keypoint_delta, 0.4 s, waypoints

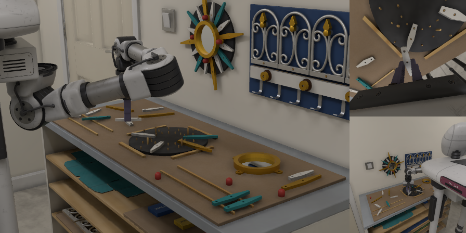R -165 487 1636, -4 100 0, 12 1 -99, 18. Base. Camera 569, -1 29 96, 100 3 0

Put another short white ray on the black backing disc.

R539518424505500481511499518 B500500500
